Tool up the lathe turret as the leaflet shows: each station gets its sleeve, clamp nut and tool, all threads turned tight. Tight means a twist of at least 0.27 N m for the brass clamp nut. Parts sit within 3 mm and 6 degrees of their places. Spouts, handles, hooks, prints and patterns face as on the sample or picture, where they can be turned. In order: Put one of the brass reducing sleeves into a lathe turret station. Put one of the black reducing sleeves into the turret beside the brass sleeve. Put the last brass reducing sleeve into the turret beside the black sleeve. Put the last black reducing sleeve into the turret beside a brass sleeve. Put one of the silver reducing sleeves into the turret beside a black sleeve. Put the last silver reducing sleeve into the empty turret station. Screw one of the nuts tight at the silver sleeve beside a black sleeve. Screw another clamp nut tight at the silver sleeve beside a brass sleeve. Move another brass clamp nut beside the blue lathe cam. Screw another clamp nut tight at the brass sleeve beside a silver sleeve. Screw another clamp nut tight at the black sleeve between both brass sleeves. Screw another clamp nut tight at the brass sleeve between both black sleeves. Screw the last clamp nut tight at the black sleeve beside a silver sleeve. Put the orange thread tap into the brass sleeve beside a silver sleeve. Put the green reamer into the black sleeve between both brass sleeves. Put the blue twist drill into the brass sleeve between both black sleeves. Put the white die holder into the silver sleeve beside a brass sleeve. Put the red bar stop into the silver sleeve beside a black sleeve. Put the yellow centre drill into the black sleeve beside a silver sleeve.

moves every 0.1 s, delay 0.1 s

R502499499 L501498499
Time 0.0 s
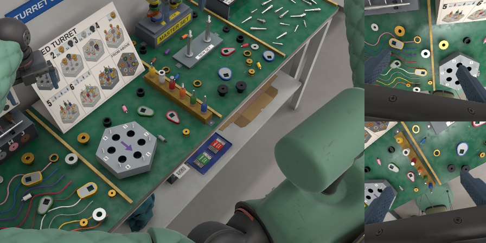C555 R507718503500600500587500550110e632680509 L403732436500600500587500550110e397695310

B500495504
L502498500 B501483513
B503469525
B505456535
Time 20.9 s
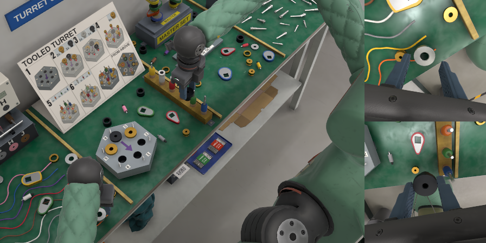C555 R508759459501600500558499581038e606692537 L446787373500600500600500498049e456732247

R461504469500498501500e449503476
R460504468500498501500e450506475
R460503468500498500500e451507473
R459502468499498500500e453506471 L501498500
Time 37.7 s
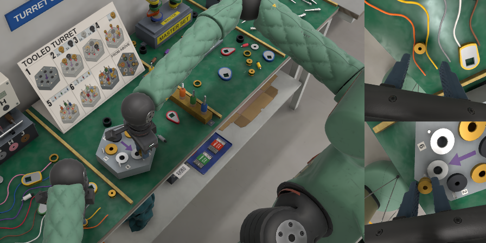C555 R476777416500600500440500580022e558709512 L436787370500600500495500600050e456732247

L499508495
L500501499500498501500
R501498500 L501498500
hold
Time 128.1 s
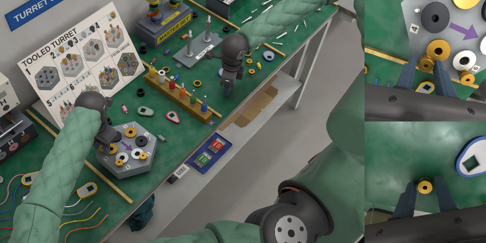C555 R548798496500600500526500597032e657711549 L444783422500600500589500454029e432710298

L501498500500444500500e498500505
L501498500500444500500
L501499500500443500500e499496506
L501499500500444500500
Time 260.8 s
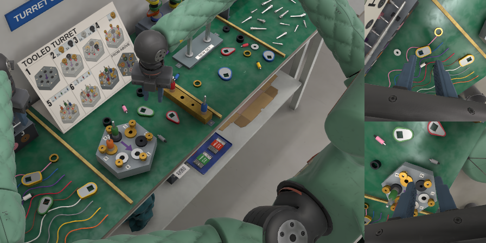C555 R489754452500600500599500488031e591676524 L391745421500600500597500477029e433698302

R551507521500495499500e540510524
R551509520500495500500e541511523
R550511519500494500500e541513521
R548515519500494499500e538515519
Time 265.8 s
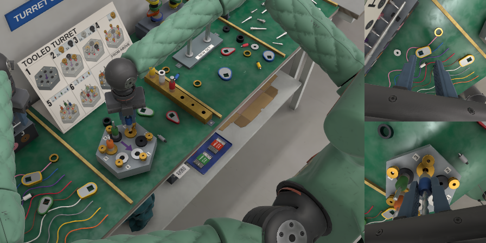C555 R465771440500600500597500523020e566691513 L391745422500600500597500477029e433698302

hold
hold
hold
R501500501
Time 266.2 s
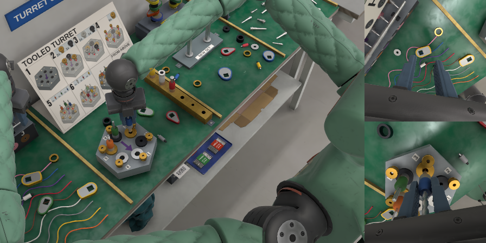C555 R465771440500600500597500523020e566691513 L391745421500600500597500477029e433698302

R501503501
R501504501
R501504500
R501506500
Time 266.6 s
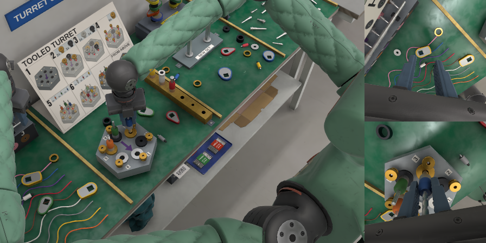C555 R464773441500600500597500523020e565692513 L391745422500600500597500477029e433698302

R502509500
R502511500e494509498
R501510500
R501507500
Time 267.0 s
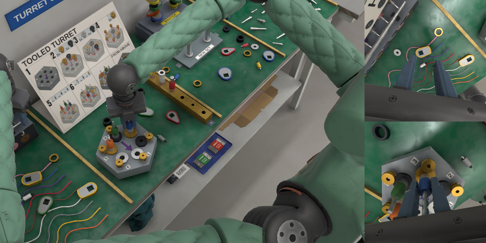C555 R465778441500600500597500523020e564694513 L391745422500600500597500477029e433698302

R501504500
hold
hold
R501500500500500500511
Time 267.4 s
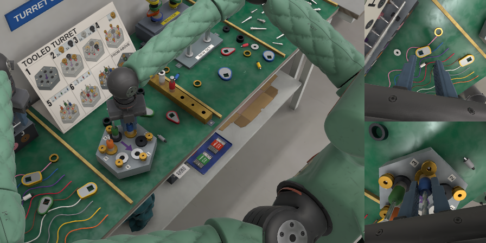C555 R464779441500600500597500523020e564695513 L391745422500600500597500477029e433698302

hold
hold
hold
R502490500
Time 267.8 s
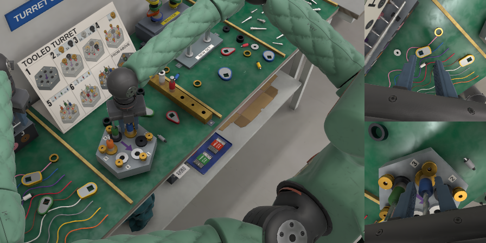C555 R464780441501600500597499523031e564695513 L391745422500600500597500477029e433698302

R502476500
R502462500
R501452500
R503448506500499501500e507479497
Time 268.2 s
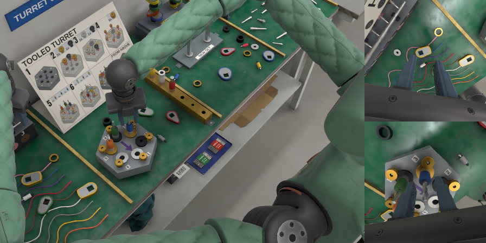C555 R464766441500600500597500523031e567689513 L391745422500600500597500477029e433698302

R508454516
R514467530500498500500
R519487543
R521501551500498500500
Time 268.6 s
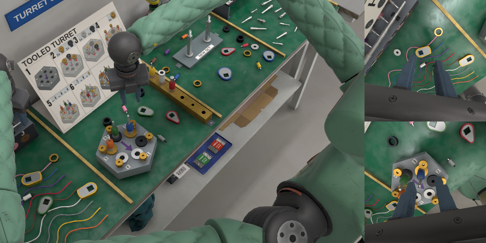C555 R469752453500600500597500525031e577683519 L391745422500600500597500477029e433698302

R522508552e528513524
R522510550500498500500e527513522
R522512550e527515521
R521515549500498500500e527517520
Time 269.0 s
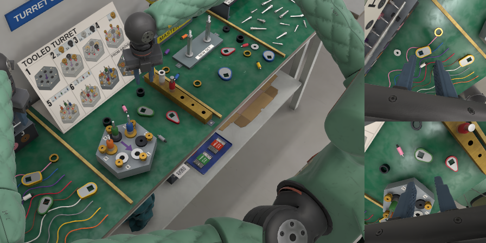C555 R478757475500600499596500528031e592687530 L391745422500600500597500477029e433698302

R521517549
R519521546501498500500
R518527542
R514531530500498500500
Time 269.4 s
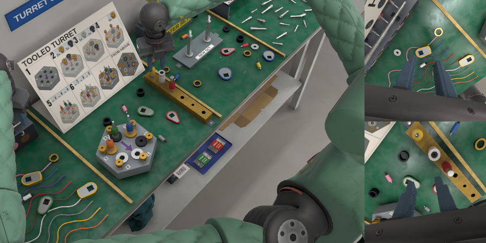C555 R485765493500600500595500530031e602692536 L391745422500600500597500477029e433698302

R507531515
R502523504e493514501
R501510500
hold
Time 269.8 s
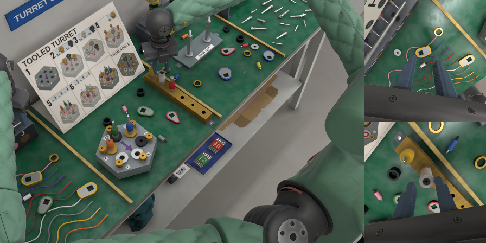C555 R488777499500600499595500532031e606700539 L391745422500600500597500477029e433698301

R502498500
hold
R502503500
R502509501
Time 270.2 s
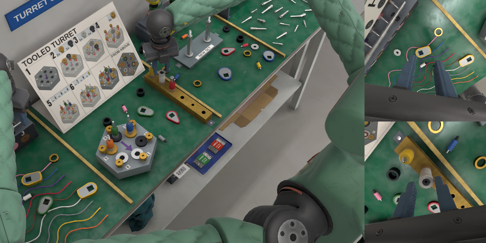C555 R488777499500600500595500532031e606700539 L391745422500600500597500477029e433698302

R502514501
R502515501
R502514500
R502513500
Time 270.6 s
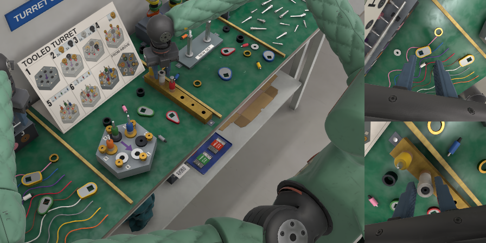C555 R488785499500600500595500532031e606704540 L391745422500600500597500477029e433698302

R502509500
hold
hold
hold
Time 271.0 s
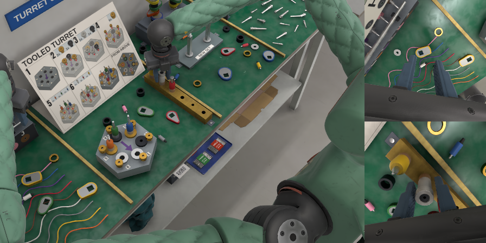C555 R489787499500600500595500532031e606705540 L391745422500600500597500477029e433698302

R501499500500500500468
hold
hold
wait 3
R501494500
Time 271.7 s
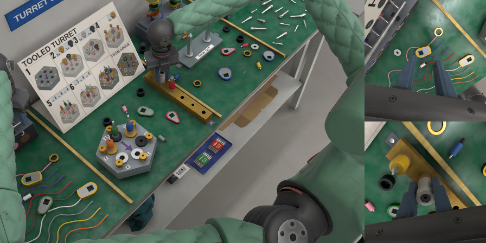C555 R488787499500600500595500532023e606705540 L391745422500600500597500477029e433698302

R501486500
R501476500
R501470499e496488496
R500463495e494484494
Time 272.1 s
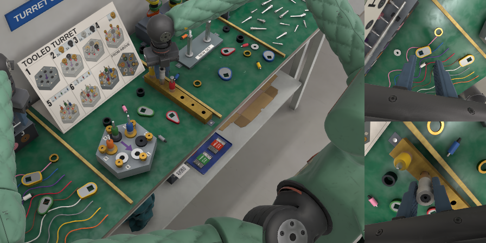C555 R488781499500600500595500532023e606703540 L391745422500600500597500477029e433698302

R497456488500499500500e491482492
R493459477
R488470463500499500500
R485478453500499500500
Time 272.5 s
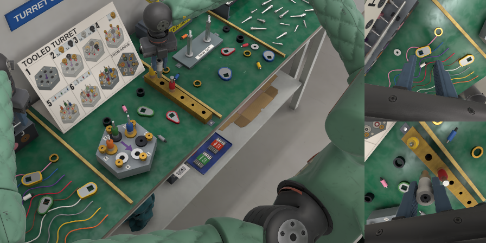C555 R486765492500600500595500533023e605694537 L391745421500600500597500477029e433698301

R484480451500498500500e464490481
R484478452e465488479
R485476452500499500500
R486476453500499500500
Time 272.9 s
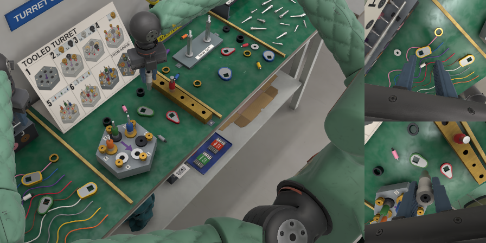C555 R478757471500600500594500534023e592688530 L391745422500600500597500477029e433698302

R485475452
R484477452500499501500
R484478451500498501500e465490471
R485486451e465493470
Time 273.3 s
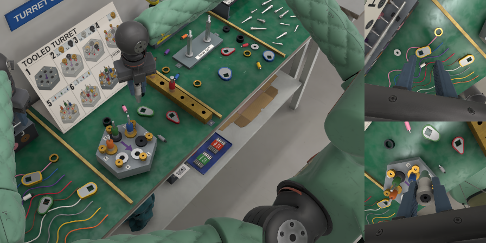C555 R470747448500600500593500537023e576680517 L391745422500600500597500477029e433698302

R485496451500499500500e463501471
R486511452e462509472
R487525458500499500500e465516476
R488535463499498501500e467521478
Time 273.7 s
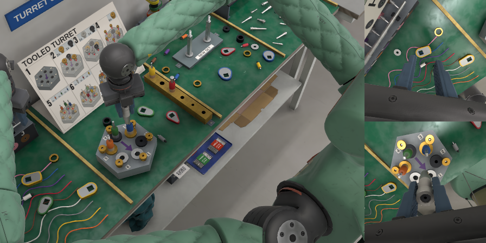C555 R464749430501600501593499537023e566679508 L391745422500600500597500477029e433698302

R490538467
R493536475500499501500
R497533486500499500500
R500522496
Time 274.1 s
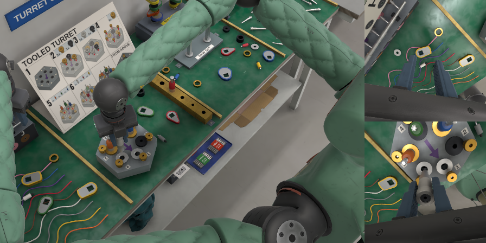C555 R460768417500600500592499540023e553689499 L391745422500600500597500477029e433698302

R502509501
hold
hold
R501497499
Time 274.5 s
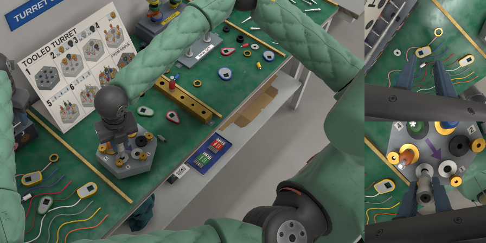C555 R460771417500600500592500540023e552690500 L391745422500600500597500477029e433698302

hold
R501498500
R501500500
R501503499
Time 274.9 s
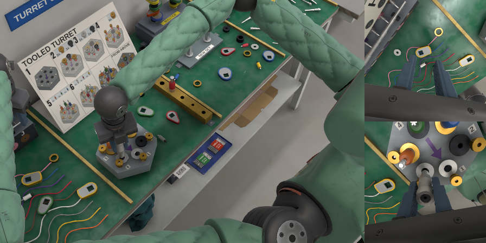C555 R460771417501600500592500540023e552691499 L391745422500600500597500477029e433698302

R501504499
R501504499
R501505500
R502508500
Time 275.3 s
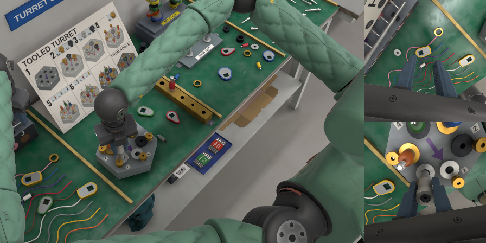C555 R460774417501600500592499540023e552692499 L391745422500600500597500477029e433698302

R502510500500500501500
R501510500
R501507500
R501504500
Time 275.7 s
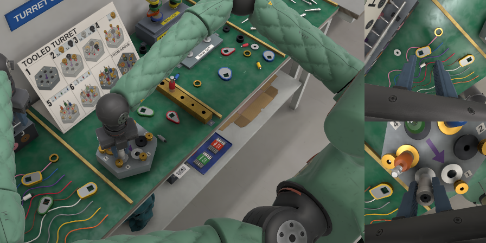C555 R460779417500600500592500540023e551695500 L391745422500600500597500477029e433698302

hold
hold
R502500499500500500510
hold
hold
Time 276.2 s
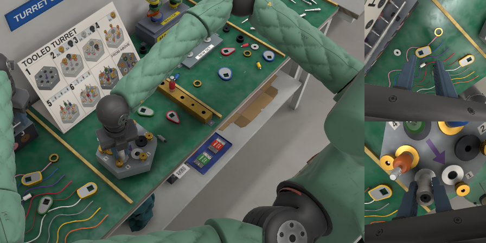C555 R460780417500600500592500540028e551695500 L391745422500600500597500477029e433698302

R501498500
R501495500
R501484500
R501470500e501489496
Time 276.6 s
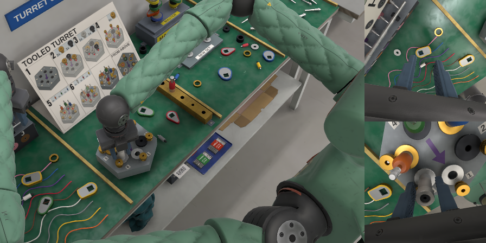C555 R460780416500600500592500540033e551695500 L391745422500600500597500477029e433698302

R502457502e504483497
R504450506500499500500e507481499
R512459520
R520473536500499500500
